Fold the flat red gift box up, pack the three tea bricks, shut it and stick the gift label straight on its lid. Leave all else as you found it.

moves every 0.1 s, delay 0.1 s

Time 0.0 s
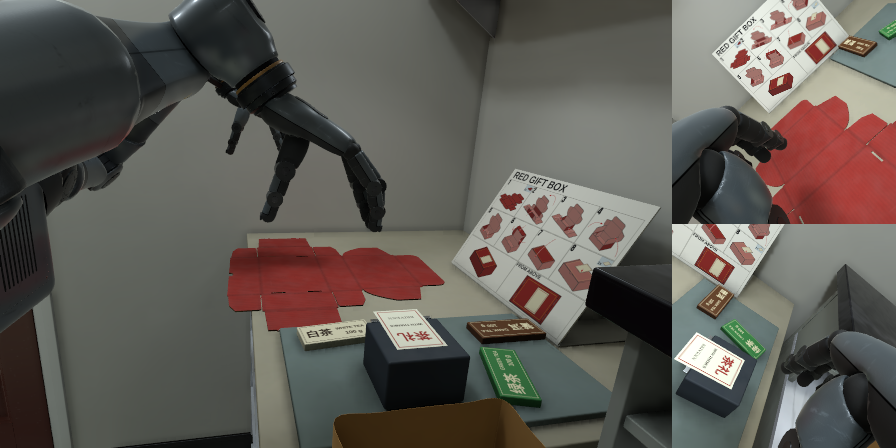C516 R496531373500600499600500506096t517487622i529606624m506607625r482607621e458505283 L457527497501600500400501493096t517513622i529394623m506393625r482393621e367541493

hold
R500497500 L500497500
R500491500e500491500 L500491500e500491500
R500482500e500482500 L500482500e500482500
R499475499e500477500 L499475499e501477500
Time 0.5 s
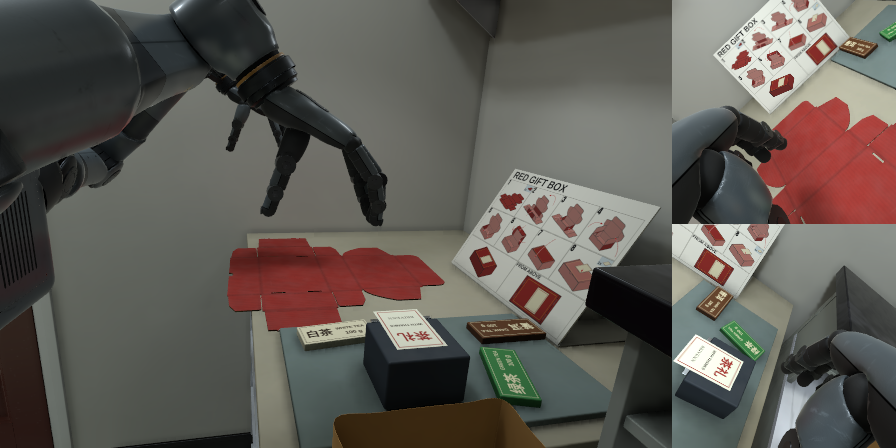C516 R497528373500600499600500506096t517487622i529606624m506607625r482607621e458504283 L457525497501600500400501493096t517513622i529394623m506393625r482393621e367539493

R499473499e500476501 L499473499e502475501
R500475500e500477501 L500475500e501476500
R500478500e500478500 L500478500e500478500
R500482500e500479499 L500481500e499480500
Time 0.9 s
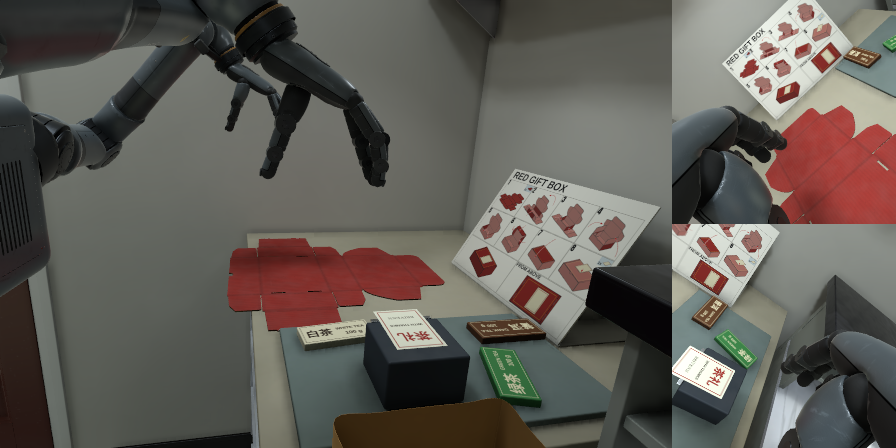C516 R496517373500600499600500506096t517487622i529606624m506607625r482607621e458493283 L457514496501600500400501493096t517513622i529394623m506393625r482393621e368529493

R500487500e500483499 L500487500e497484499
hold
hold
hold
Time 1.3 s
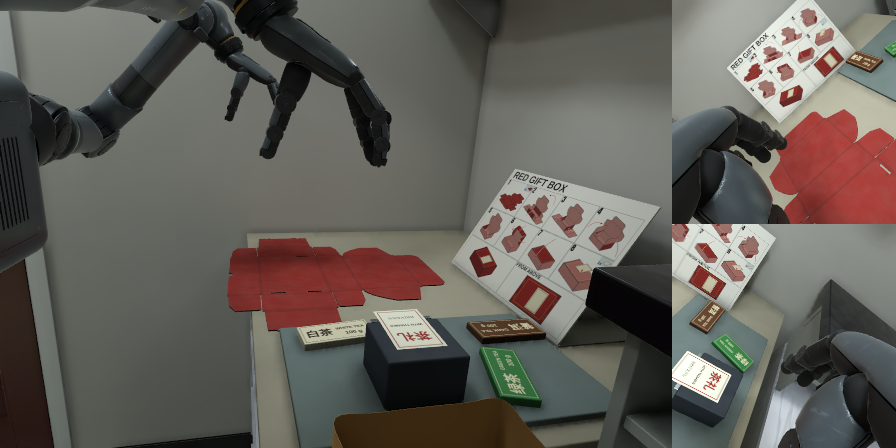C516 R496513373500600499600500506096t517487622i529606623m506607625r482607621e458487283 L457510496501600500400501493096t517513622i529394623m506393625r482393621e367523493

hold
hold
hold
L503502499
L508506498499501501500e506502501
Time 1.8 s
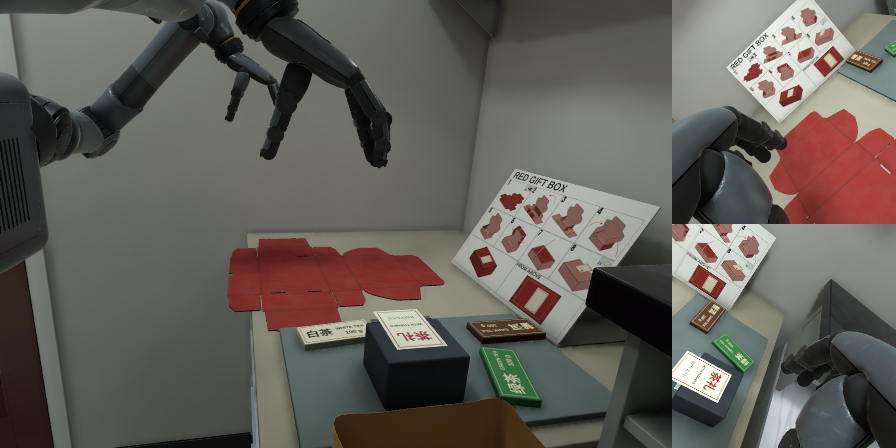C516 R496513373500600499600500506096t517487622i529606623m506607625r482607621e458487283 L457509496501600500400501493096t517513622i529394623m506393625r482393621e367522493

L515511497498502501500e512505502
R501501500 L521515496498502501500e514507502
L527519493498502502500e519505503
L531521490498503502500e523505503
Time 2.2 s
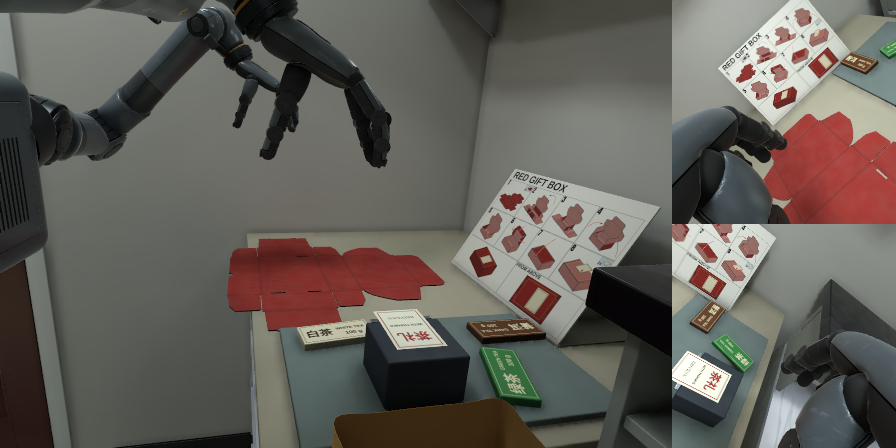C516 R496513373500600499600500506096t517487622i529606623m506607625r482607621e459487283 L463514495499600498400499495096t517513622i529394623m506393625r482393621e371524493

L533523488499504502500e524507502
L533523485500504502500e525506501
L532523484501504503500e525503501
L530522484501504503500e525503500
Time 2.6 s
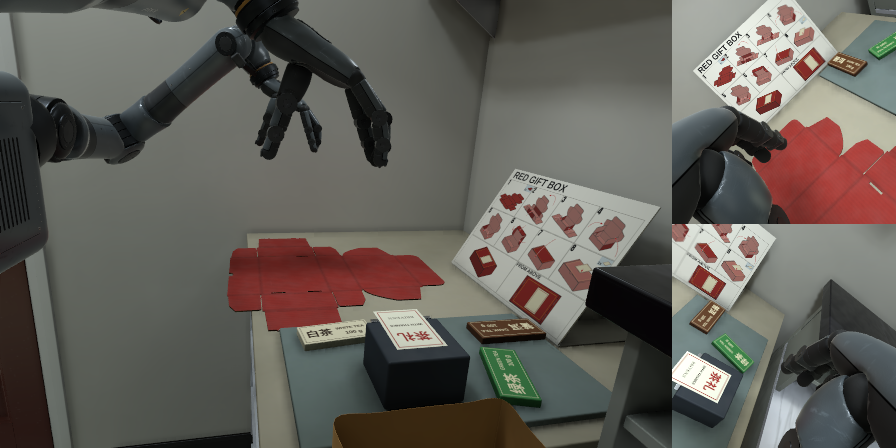C516 R496513373500600499600500506096t517487622i529606623m506607625r482607621e458487283 L476523489495600496400495500096t517513622i529394623m506393625r482393621e381526494

L527519484502504502500e520501500
L523515486502503501500e517499500
L517512489502502501500e515502499
L512507492501502500500
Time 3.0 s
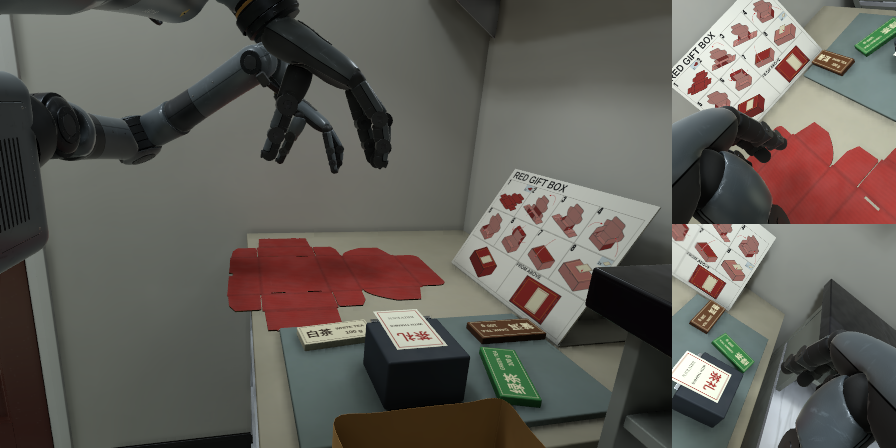C516 R497513373500600499600500506096t517487622i529606623m506607625r482607621e458487283 L488532482490599500401490506096t517513622i529394623m506393625r482393621e392526494

L506504496
L502502499
L500500500500500500500
hold
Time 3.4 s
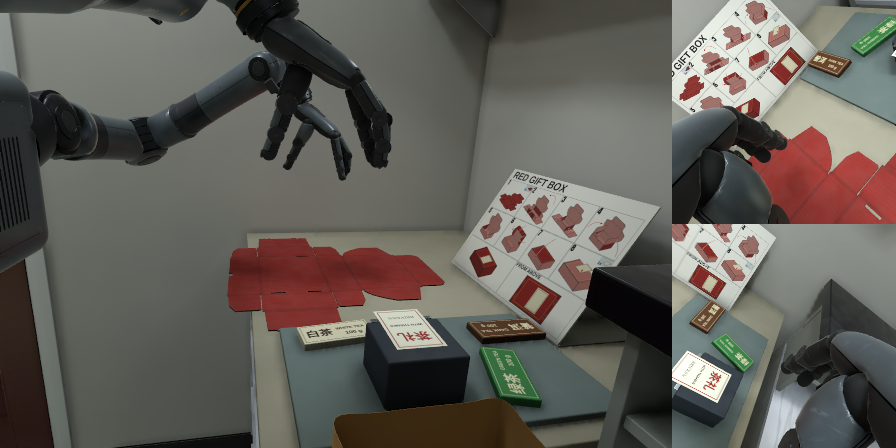C516 R496513373500600499600500506096t517487622i529606623m506607625r482607621e459487283 L491534481490599500401490507096t517513622i529394623m506393625r482393621e393526493

hold
B500500499
B500500493
B499500484
L500500499 B498500472
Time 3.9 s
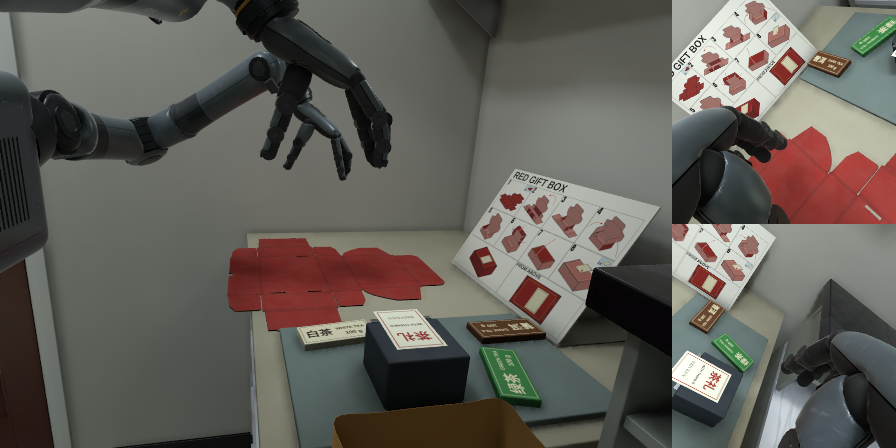C516 R496513372500600499600500506096t517487622i529606623m506607625r482607621e458487283 L491534480490599501401490508096t517513622i529394623m506393625r482393621e394526493

R500500498 B498500461
R500500497 L501499497 B498500452
B497500444
B497500438
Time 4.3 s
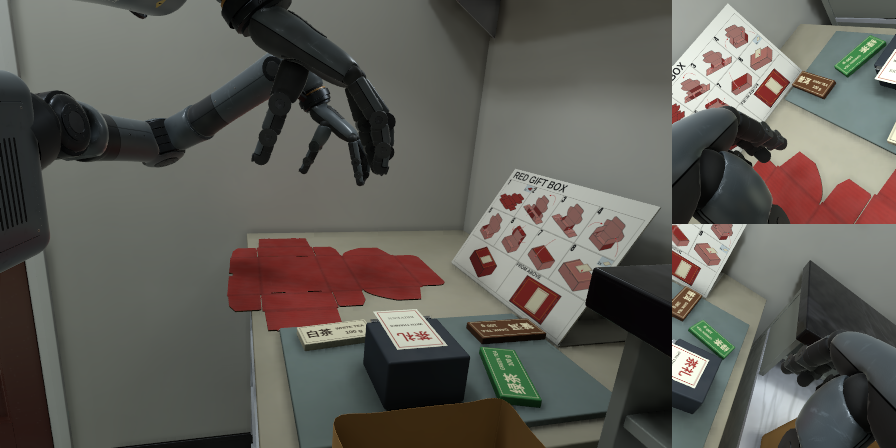C516 R496513359500600499600500495096t517487622i529606623m506607625r482607621e448487274 L502534466490599501402490518096t517513622i529394623m506393625r482393621e407526490

R499499499 B497500431
L499500499 B496500426
B495500422
B496500419
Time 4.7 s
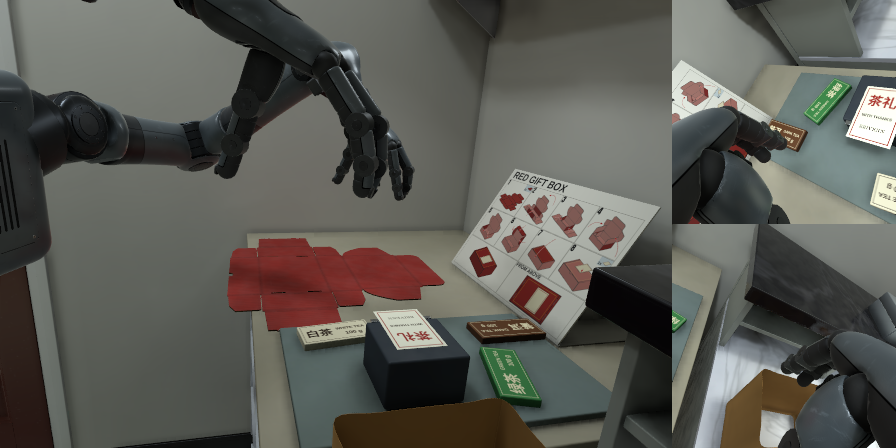C516 R491513334500600499597500476096t517487622i529606623m506607625r482607621e427487260 L518534438490599503408490537096t517513622i529394623m506393625r482393621e429526480

B496500417
B496500417
B496500419
L500499500 B496500422
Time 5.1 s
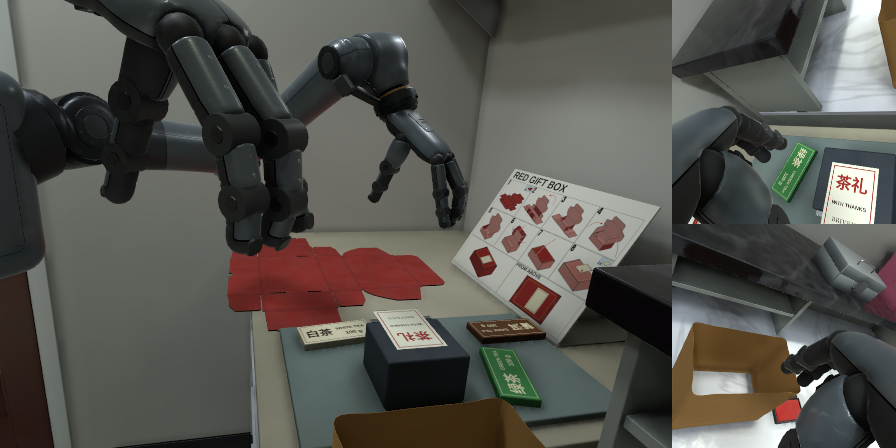C516 R476513302500600499587500451096t517487622i529606623m506607625r482607621e391487248 L530534395492599506421490560096t517513622i529394623m506393625r482393621e459526457

B496500426
B496500432
B497500439
B497500447
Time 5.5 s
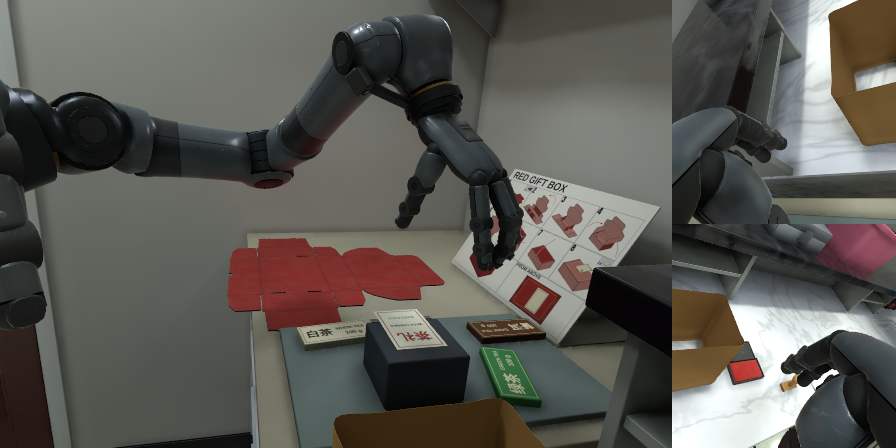C516 R460513283500600500576500435096t517487622i529606623m506607625r482607621e370487246 L532534364493599508434490574096t517513622i529394623m506393625r482393621e471526442

L500500502 B497500455
B498500465
R500500502 B499500475
L500500501 B499500485
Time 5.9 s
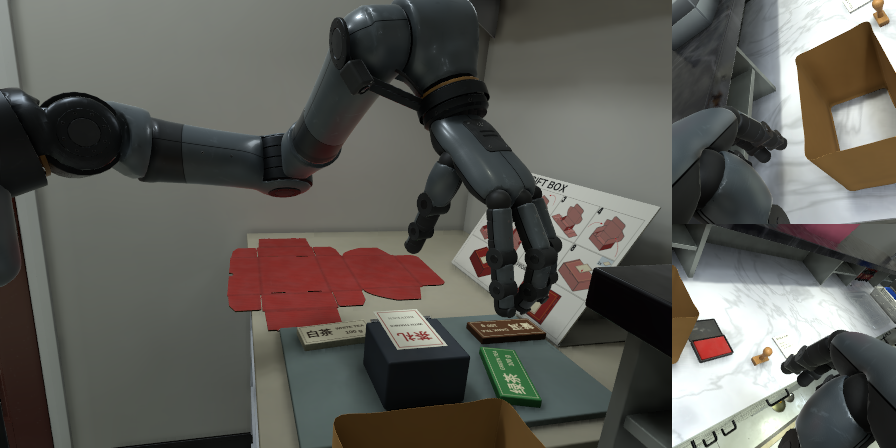C516 R447513272500600500566500425096t517487622i529606624m506607625r482607621e353487247 L529534342494599509445490583096t517513622i529394623m506393625r482393621e480526427

R502500501 L501501502 B497500495
B488500500
R500499502 B472500501
B459500500
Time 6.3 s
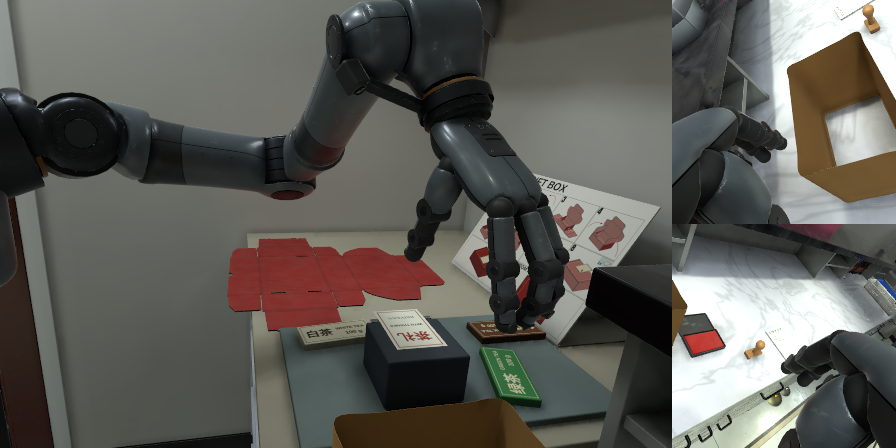C516 R444514272499600500564501423096t517487622i529606623m506607625r482607621e346487252 L527535340494599509447489584096t517513622i529394623m506393625r482393621e477526429

B455500499
B460500499
B473500499
B490500500
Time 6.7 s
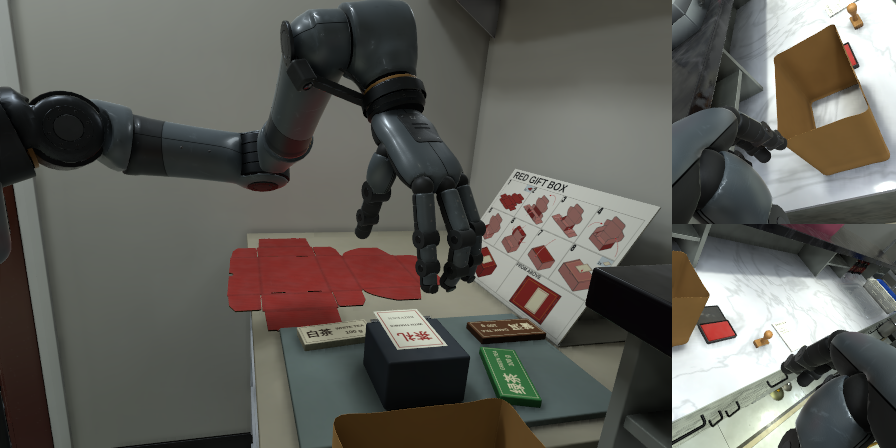C516 R431512287500600499564499424096t517487622i529606623m506607625r482607621e337487262 L514533355495600508447490584096t517513622i529394623m506393625r482393621e468526440

B499500506
B501500515
B500500526
L497496506 B499500535
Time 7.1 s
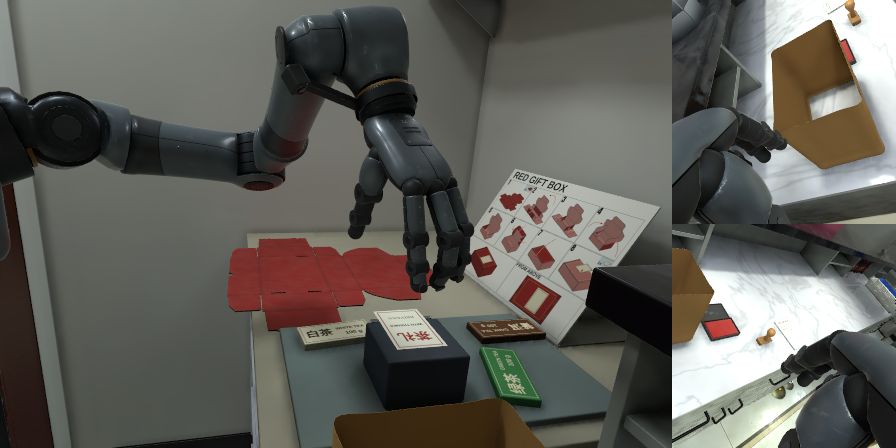C516 R433514287499600500566501425096t517487622i529606623m506607625r482607621e340487264 L515535358494599509445489583096t517513622i529394623m506393625r482393621e465526445

R498497506 B498500543
B497500550
L502502499 B497500556
R501501499 B498500562
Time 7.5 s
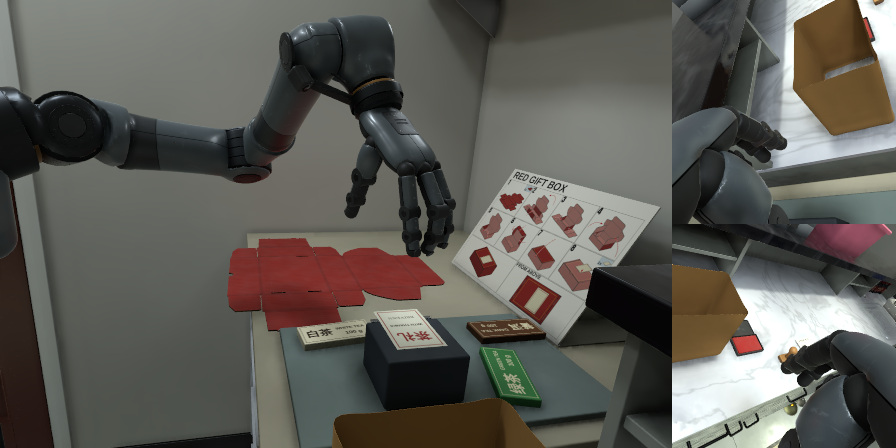C516 R442513300500600499574500433096t517487622i529606623m506607625r482607621e351487264 L515534379493599508436490576096t517513622i529394623m506393625r482393621e457526457

B498500567
L498499502 B497500573
B496500577
R500500501 B496500580
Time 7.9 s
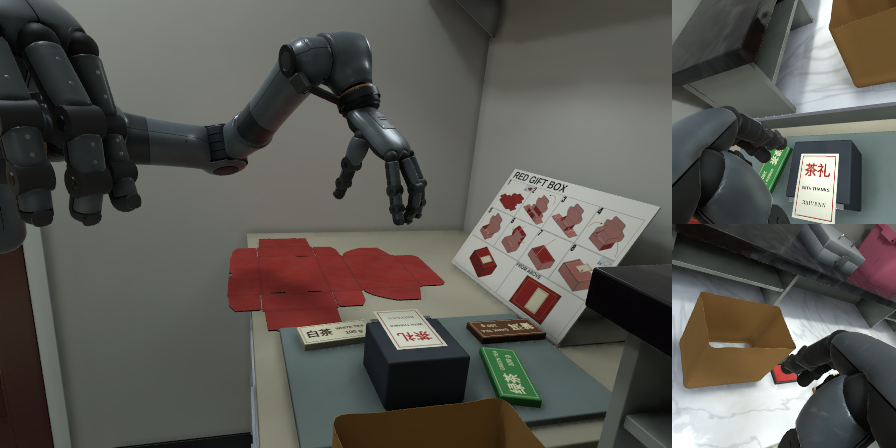C516 R456513320500600500586500448096t517487622i529606623m506607625r482607621e374487268 L513534412492599506423490562096t517513622i529394623m506393625r482393621e440526478

B497500582
B497500584
B497500585
B496500584
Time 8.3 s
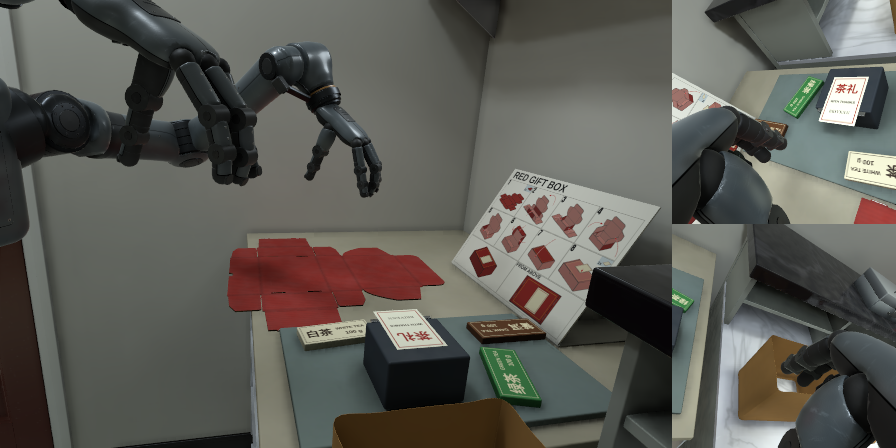C516 R469513353500600499596500473096t517487622i529606623m506607625r482607621e407487282 L498534456490599504409490539096t517513622i529394623m506393625r482393621e406526502

R499499500 L499499501 B496500583
B496500580
B497500577
L500500499 B497500571
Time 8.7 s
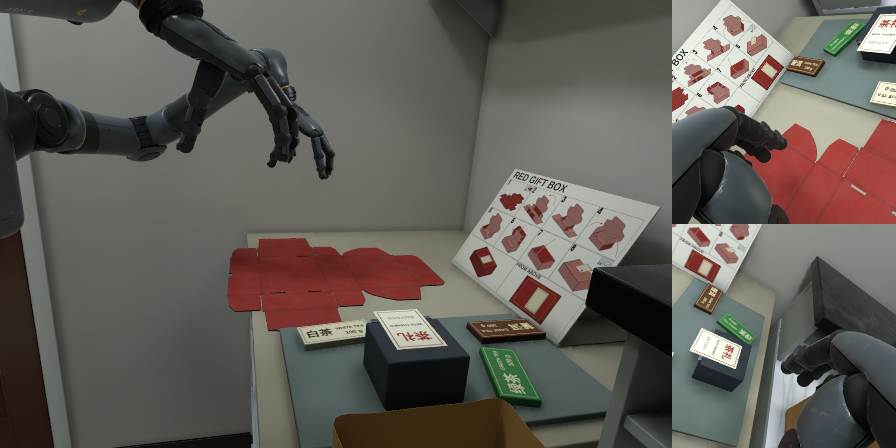C516 R471513380500600499600500495096t517487622i529606623m506607625r482607621e423487295 L478534488490599502402490519096t517513622i529394623m506393625r482393621e383526511

B497500566
B497500560
L500499499 B498500554
B498500546
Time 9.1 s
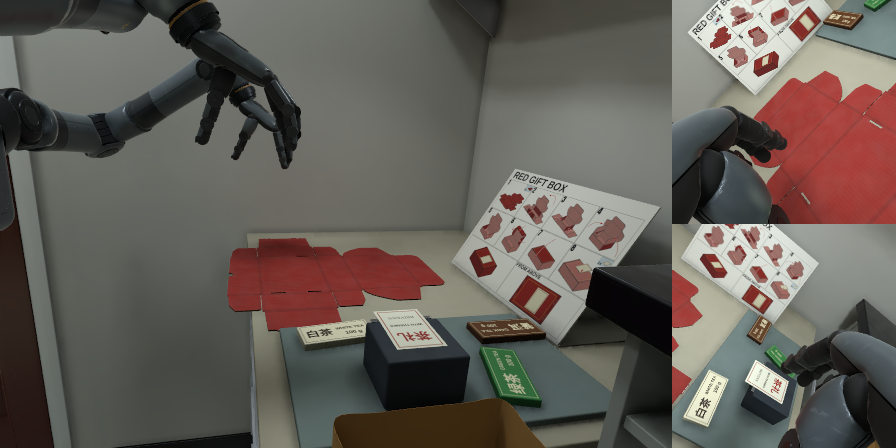C516 R469513408500600499599500517096t517487622i529606623m506607625r482607621e442487316 L451534514490599499401490497096t517513622i529394623m506393625r482393621e351526517

R501500498 L501500499 B498500538
B499500530
L501499498 B499500521
B499500512
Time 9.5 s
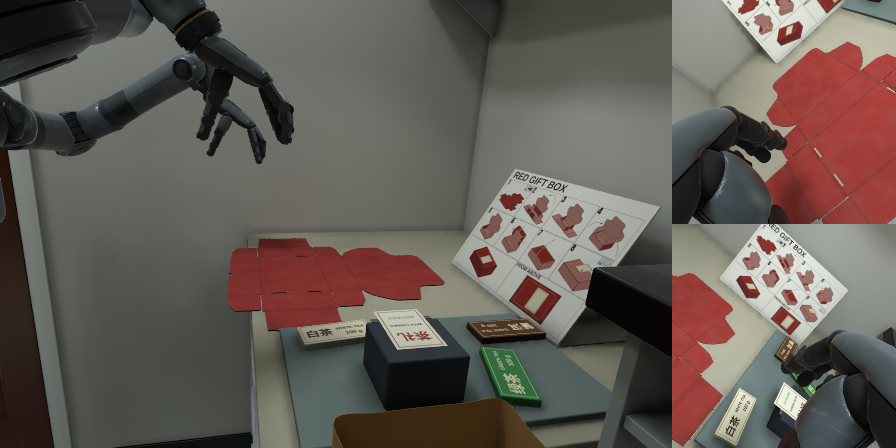C516 R465513420500600499596500526096t517487622i529606623m506607625r482607621e446487324 L438534524490599498401490487096t517513622i529394623m506393625r482393621e340526517

R500500498 L502500499
R500500498 L501500499
hold
hold
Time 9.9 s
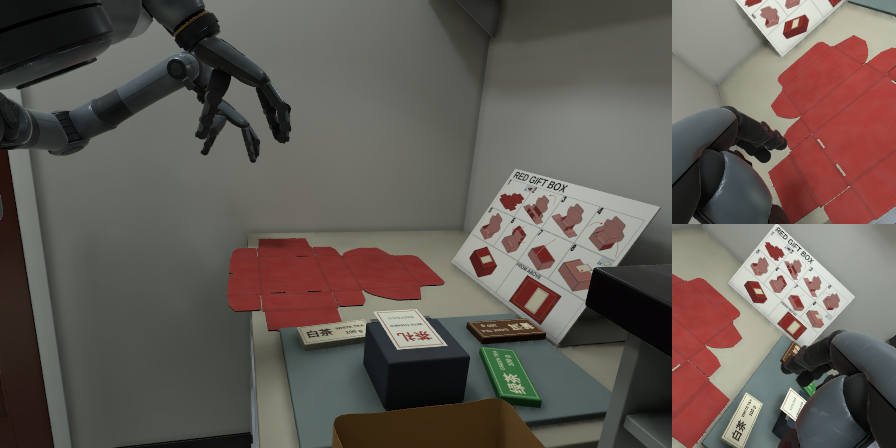C516 R464513422500600499596500528096t517487622i529606623m506607625r482607621e447487326 L435534526490599498402490485096t517513622i529394623m506393625r482393621e337526517

hold
hold
L501500502
L504501507499499499500
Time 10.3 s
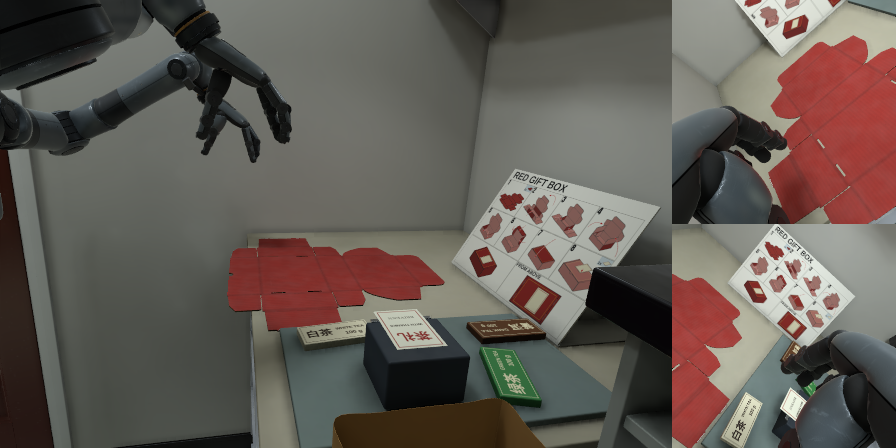C516 R464513422500600499596500528096t517487622i529606623m506607625r482607621e447487326 L435534526490599498402490485096t517513622i529394623m506393625r482393621e337526517

L509503517499498497500e509507500
L514507527498497495500e515515499
L519512535497496494500e521518498
L524519539497495494500e526518497
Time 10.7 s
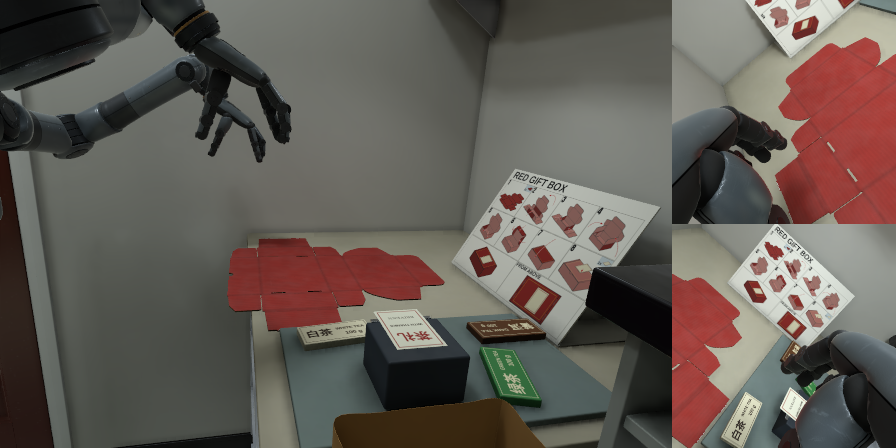C516 R464513422500600499596500528096t517487622i529606623m506607625r482607621e447487326 L440536534495600495402494482096t517513622i529394623m506393625r482393621e344531516

L528527539498495496500e531518495
L531534536499496497500e536518493
L534539530500498499500e540515491
L536542522501499501500e542512489
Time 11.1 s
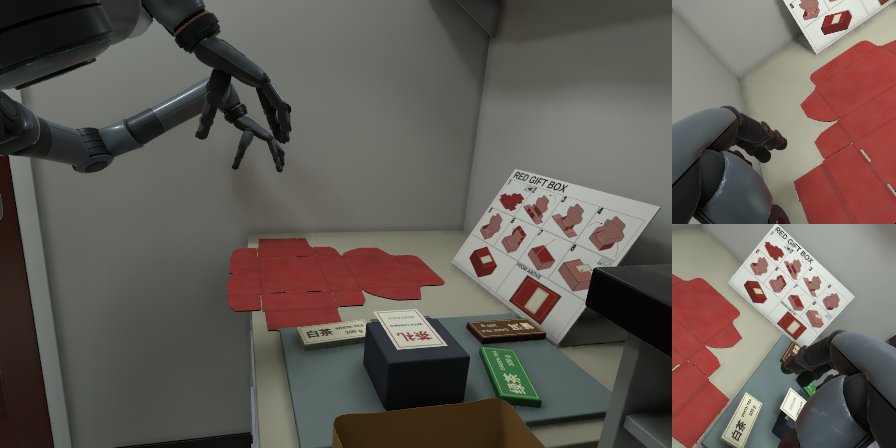C516 R464513422500600499596500528096t517487622i529606623m506607625r482607621e447487326 L451546548500600491403498476096t517513622i529394623m506393625r482393621e355536514

L536542514503500503500e541509487
L533540506504502504500e539506486
L529535500504503504500e534503486
L524528496504503504500e529501488
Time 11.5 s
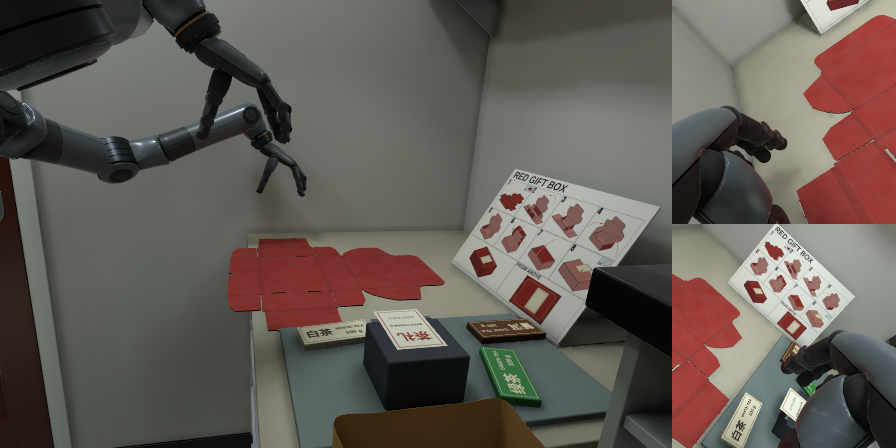C516 R465513422500600499596500528096t517487622i529606623m506607625r482607621e447487326 L466564554496600492403494477096t517513622i529394623m506393625r482393621e372540508

L518520496504503504500e522500489
L512512497503502503500
L506506498502501501500
hold
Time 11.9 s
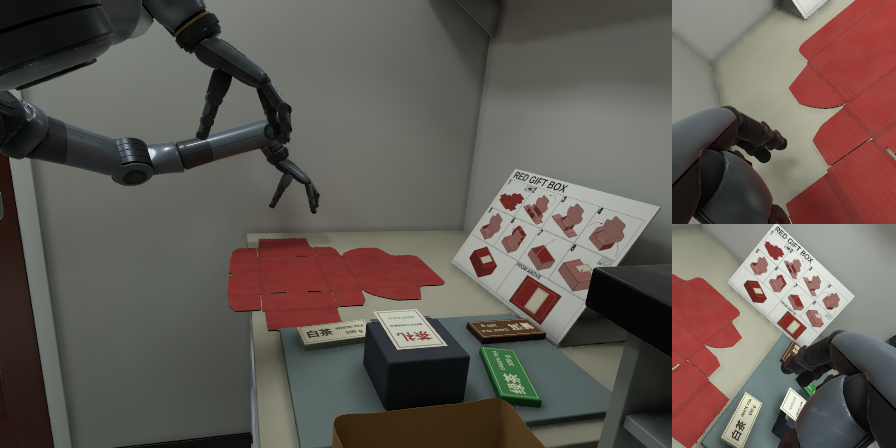C516 R465513422500600499596500528096t517487622i529606623m506607625r482607621e447487326 L474573553490599497402489481096t517513622i529394623m506393625r482393621e383539503

L499500500
hold
hold
L501500499
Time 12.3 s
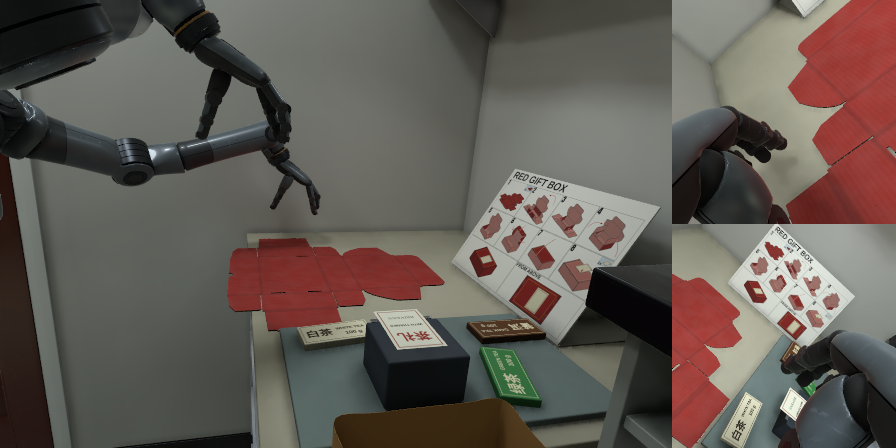C516 R464513422500600499596500528096t517487622i529606623m506607625r482607621e447487326 L474574553490599498402489481096t517513622i529394623m506393625r482393621e383540503

hold
R502501502
R508503509501499500500e504509507
R516507518503499500500e508520515
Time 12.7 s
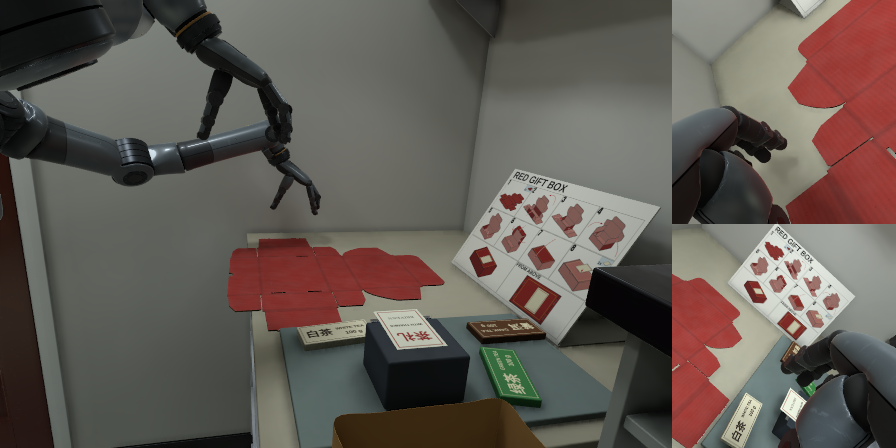C516 R465513422500600499596500529096t517487622i529606623m506607625r482607621e448487326 L475574552490599498402489481096t517513622i529394623m506393625r482393621e383540503

R525513526504499500500e510529522
R532522531504499501500e510539528
R537532533504500501500e508551532
R539543531504502501500e503559534 Le499499500
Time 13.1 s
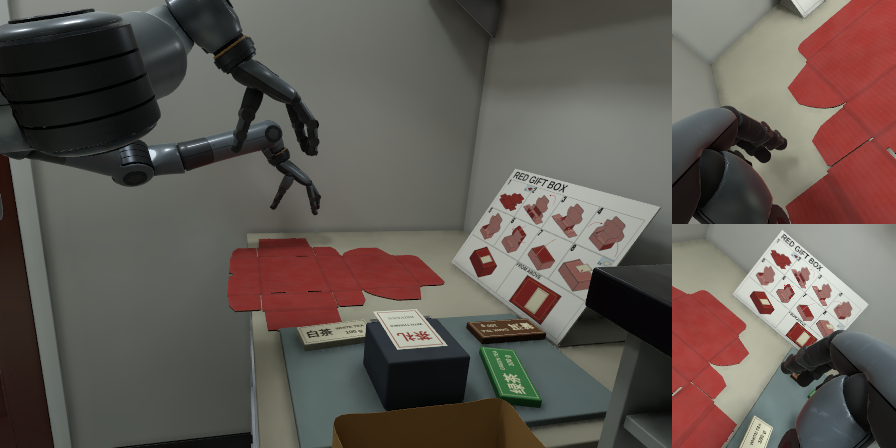C516 R479522435499600505595499530096t517487622i529606623m506607625r482607621e453504339 L475574552490599498402490481096t517513622i529394623m506393625r482393621e383540503

R538554527502504502500e496563533
R534565521500505503500e489564532
R527571515498505503500e483561529
R518572509496505503500e479555525
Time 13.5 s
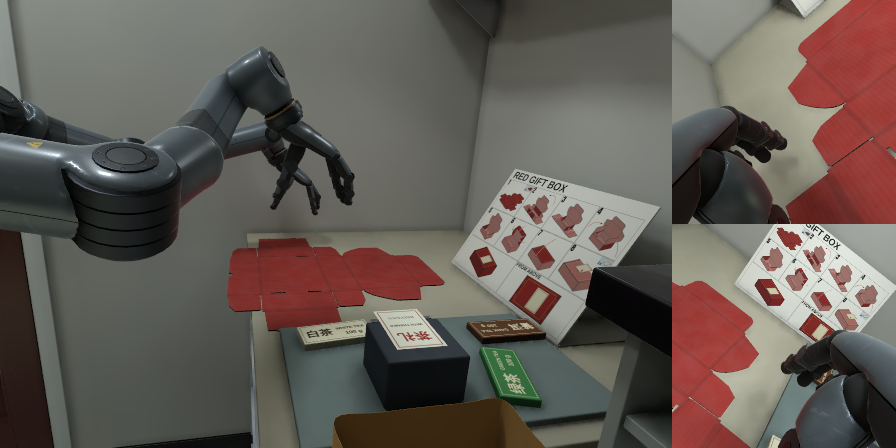C516 R492544444495600506597503525096t517487622i529606623m506607625r482607621e451524350 L475574553490599498402490481096t517513622i529394623m506393625r482393621e382539503

R509567504495504503500e477547520
R503556501496503502500e479537515
R500540500497502501500e484525510
R499522499498501501500e491513506
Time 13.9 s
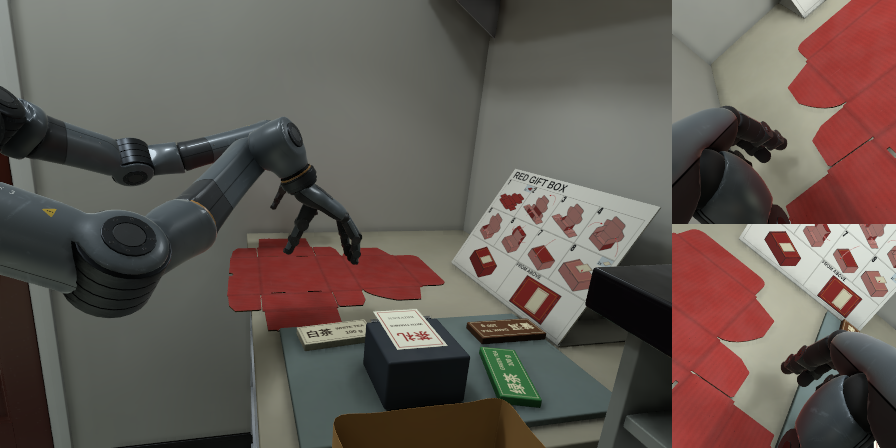C516 R496570445490600499597510520096t517487622i529606623m506607625r482607621e442543359 L475574553490599498402489481096t517513622i529394623m506393625r482393621e382539503

hold
hold
hold
R501515500 L500514500
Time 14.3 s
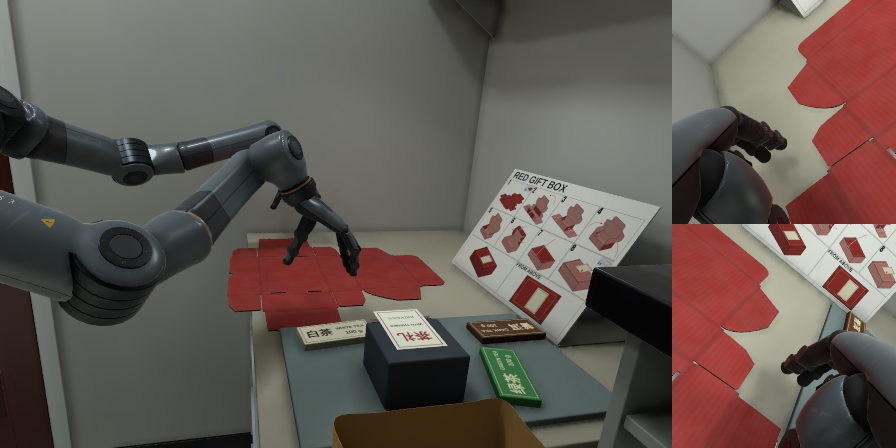C516 R496574445489599498598511519096t517487622i529606623m506607625r482607621e440547361 L475574552490599498402489481096t517513622i529394623m506393625r482393621e382539503

R501531500499500499500e498506495 L501530501
R502539500e500504493 L501538502
R503537499e499505495 L501536502
R501532499 L500531500
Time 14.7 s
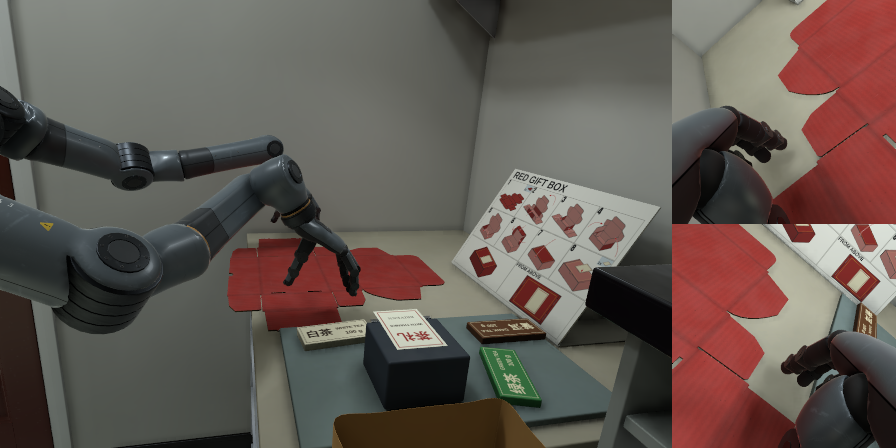C516 R496586445490599497598510519096t517487622i529606623m506607625r482607621e440548359 L475586553490599498402489481096t517513622i529394623m506393625r482393621e383542502

R500526499 L499524500
R499520500 L499518500
R497515499 L497515499
R493508498 L493508498
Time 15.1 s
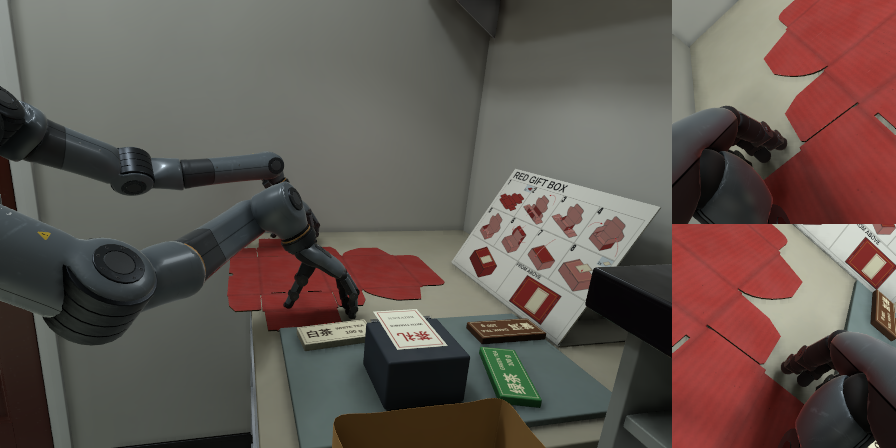C516 R496597445490599497598510519096t517487622i529606623m506607624r482607621e437552359 L475597553490599498402489481096t517513622i529394623m506393624r482393621e384545499

R488503497 L488502497
R482503495 L482502496
R479503495m500497501 L478502495
R478502494m500496501 L476502494m500502501
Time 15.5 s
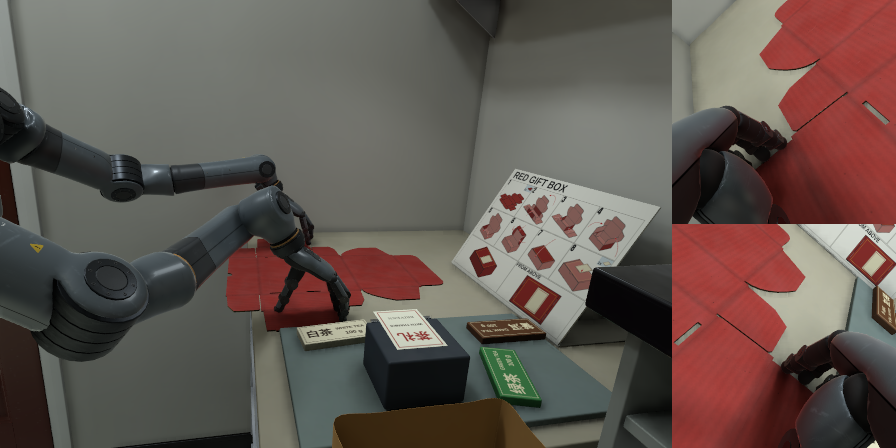C516 R491598444491600498598509520096t517487622i529607623m506610624r482607621e436555356 L470597552491600498402491481096t517513622i529393623m506391624r482393621e378549501

R478502494 L475502494499499501500
R478502494m500495501 L475502494m500503501
R478502494 L476502494
R478502494m500495501 L477502494
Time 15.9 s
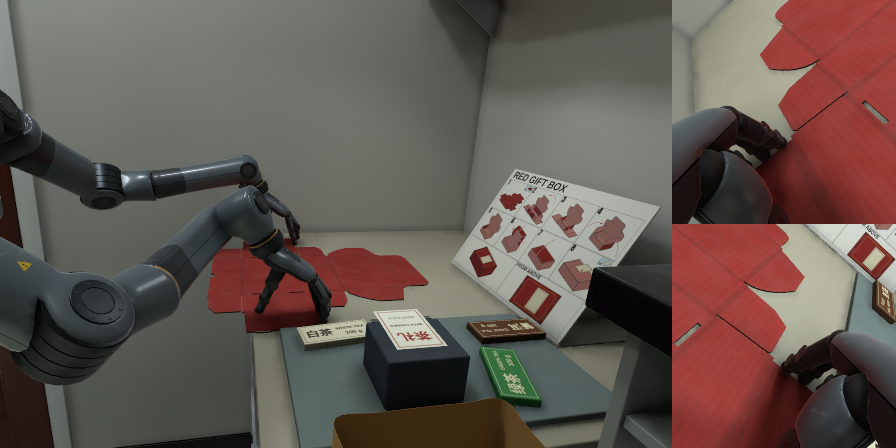C516 R480598441492600498598509520096t517487622i529606623m506608624r482607621e434560351 L458597549491600498402491480096t517513622i529394623m506391624r482393621e362556503

R479502495 L478502495m500504500
R487502496 L485502497
R495502498m500496501
Lm500503501
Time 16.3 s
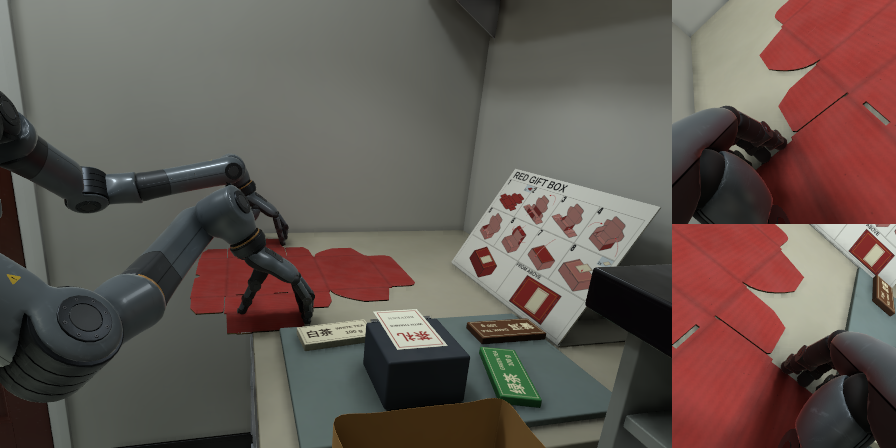C516 R475598440491600498598509520096t517487622i529606623m506607624r482607621e432562349 L452597548491600498402491480096t517513622i529394623m506393624r482393621e356557503

L500502500m500502501
hold
Rm500497501 Le495491507
Lm500501501e489480515
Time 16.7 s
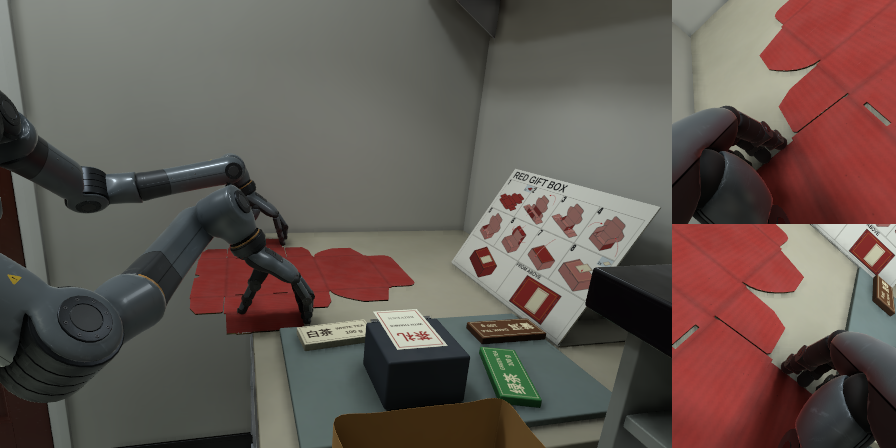C516 R475598440491600498598509520096t517487622i529606623m506606624r482607621e432562349 L452597548491600498402491480096t517513622i529394623m506394625r482393621e355556504

Rm500498502 Le488475517
Le490474516
L499503500e492473515
Le494472513
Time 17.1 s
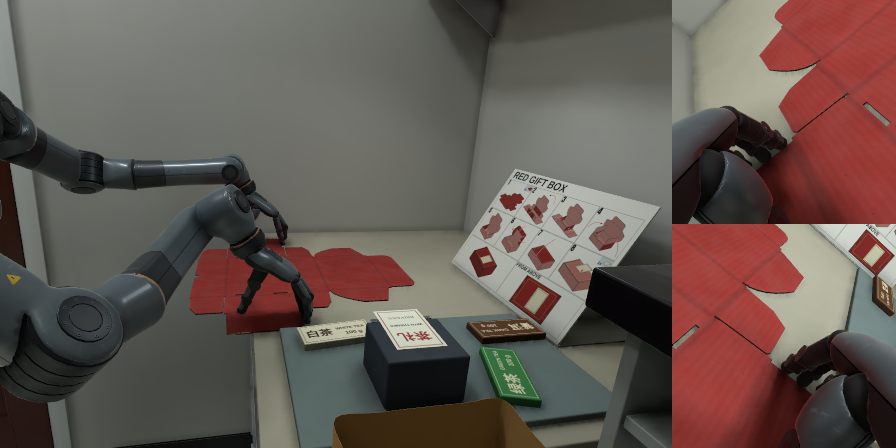C516 R475598440492600498598509520096t517487622i529606623m506607625r482607621e432562349 L452597548491600498402491480096t517513622i529394623m506394625r482393621e351548509

R502497500500500503500m500498500 L499497500m500501500e495472511
R510479502503501509500 L498478498500499501500m500500501e492475509
R517462504507502515500 L495464491501497498500m500500501e481478507
R520460503511503517500m500501499 L485472473504492492500m500499500e457483502
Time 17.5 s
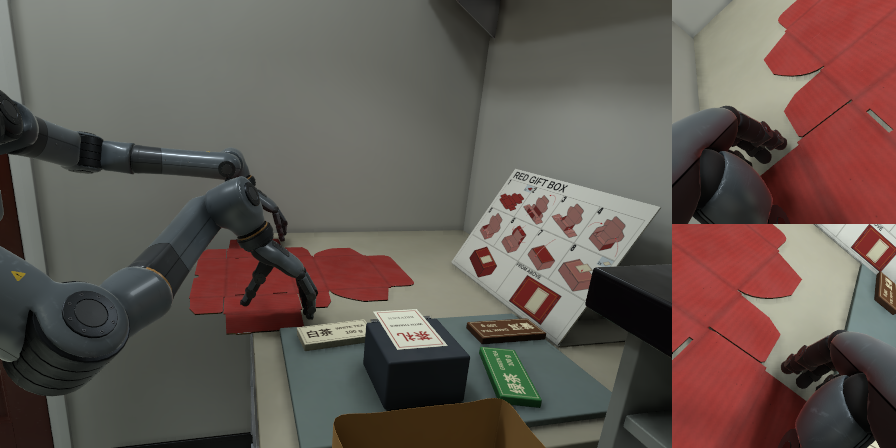C516 R477592441483599501597516519096t517487622i529606623m506605626r482607621e433561350 L452591548491600499403491479096t517513622i529394623m506394625r482393621e349537514

R520468502514505518500m500502499 L476488456507488487500m500499499e443488496
R520476502517507518500 L473496447507486485500e441501488
R521481503519507518500 L474498445506486484500e448520479
R523485502519508519500 L475499446506486484500
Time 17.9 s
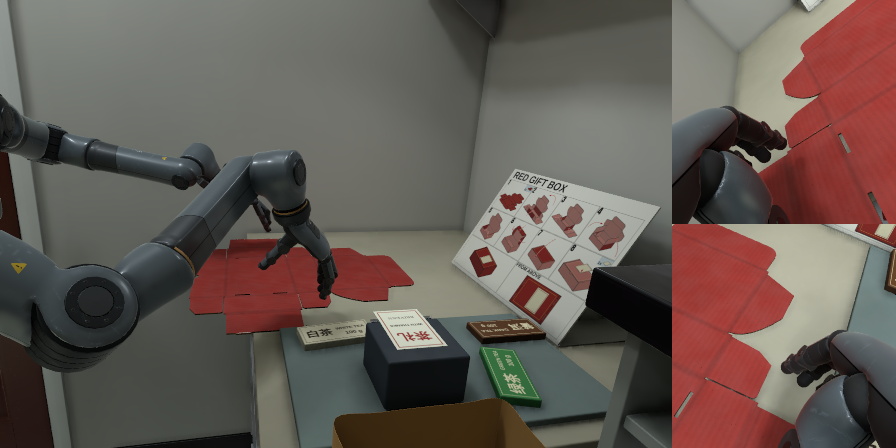C516 R485579443460588525591537518096t517487622i529606623m506606625r482607621e436557353 L442585530509599507408512462096t517513622i529394623m506393625r482393621e328532514

R523486502519508519500 L475498448508486484500
R521486503520508518500 L474500450509487483500
R519486503519508518500e505495497 L472505452509489483500
R517489502516509517500e506495497 L472512458511492484500e465537438
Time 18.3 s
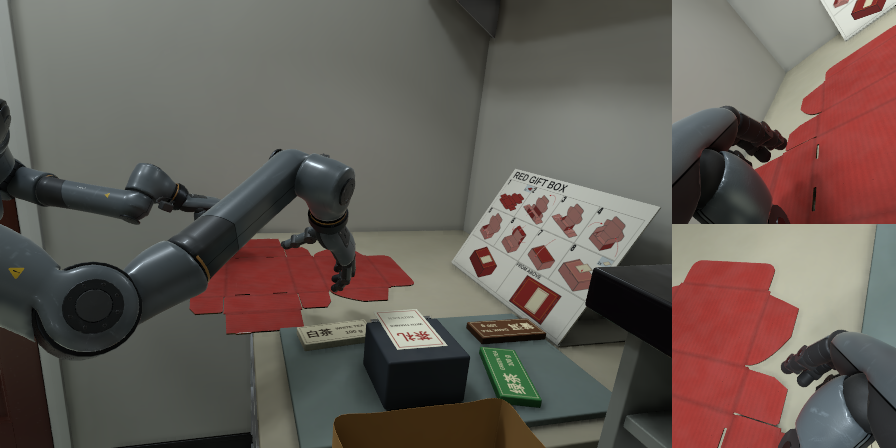C516 R494572445443562554581555522096t517487622i529606623m506607625r482607621e436555354 L431585510531593522423538448096t517513622i529394623m506393625r482393621e309551498

R517493500514509516500e502498501 L474517462512494484500e467526434
R514499500511510517500e498501502 L474521463513495485500e470511443
R511503500509512517500e500501497 L474523463513495486500e476497464
R510506499508513518500e500502493 L475526462513497485500e484494479
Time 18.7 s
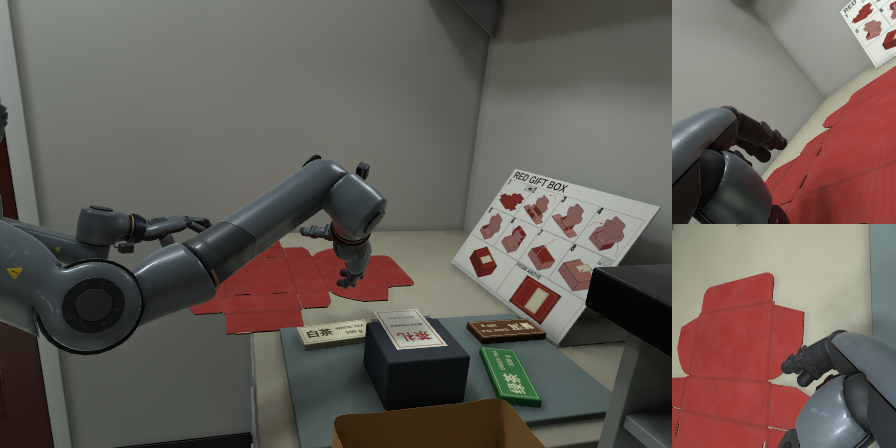C516 R500569446440535572569569524096t517487622i529606623m506607625r482607621e438554354 L419591495548578541440563450096t517513622i529394623m506393625r482393621e294562473

R511507498508514520500 L477531460514498484500e494500487
R511507498508515522500 L480537459514499484500
R511507499508515522500e497505495 L484539459515501484500
R510509500507516522500e497506494 L490543467512501487500
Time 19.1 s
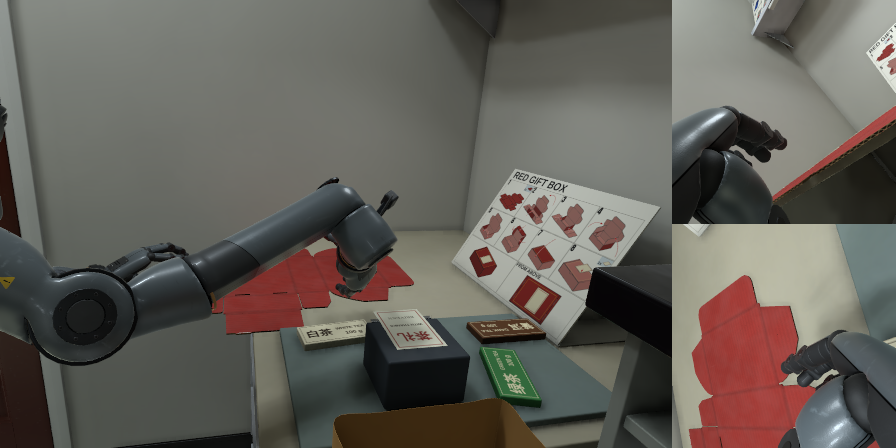C516 R505570446451508587550584521096t517487622i529606623m506607625r482607621e437556353 L410603479562555556459584463096t517513622i529394623m506393625r482393621e291562466

R509511502504516522500e496506497 L499549482506501493500
R507515505500516522500e498504498 L510543496
R506518507496516522500e499502499 L519524504
R504515506496512518500 L525507506
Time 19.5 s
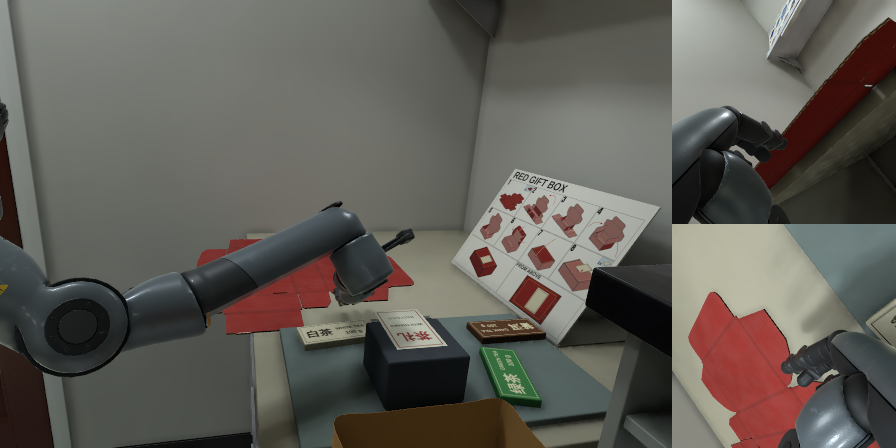C516 R509575447474491596526595516096t517487622i529606623m506607625r482607621e436558351 L411621473568543560468590471096t517513622i529394623m506393625r482393621e301572463

R501508503498506509500 L526500506
L521495505
L511489502
R500499500500500500500 L502483500
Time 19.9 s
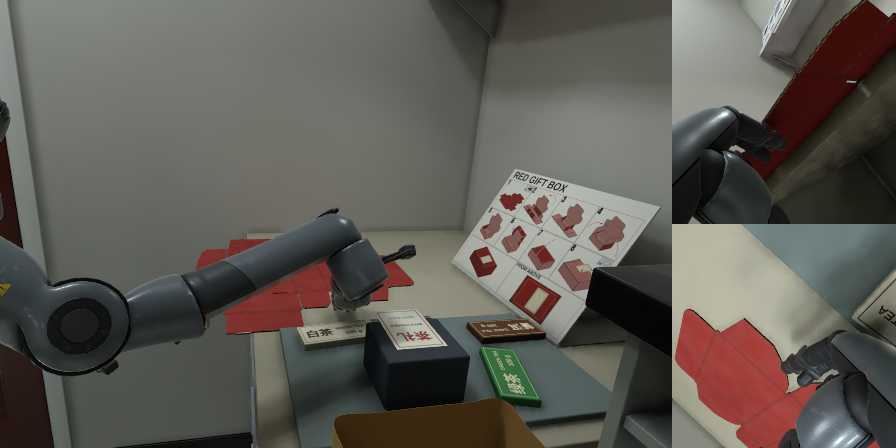C516 R510578449483490598515598512096t517487622i529606623m506607625r482607621e435558352 L421619475567544560467590471096t517513622i529394623m506393625r482393621e307576463

L499481500
L500478500
L502472501
L503467501
